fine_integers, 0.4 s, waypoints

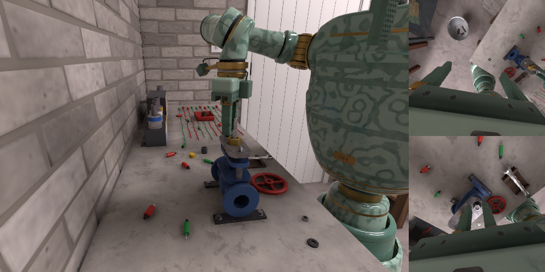R 482 -110 172, 0 0 -100, -83 -56 0, 24. L 513 231 356, 0 0 -100, 0 -100 0, 110. Base. Camera 771 288 334, -45 -82 -35, -88 48 0
48224,-11032,17200,-27711,14780,-23,2381,51297,23112,35590,31415,7,-21,11000,0,0,0

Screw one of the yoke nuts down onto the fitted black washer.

48194,-11066,17216,-31449,150,-91,2381,51296,23111,35591,31415,8,-11,11000,2,-2,3
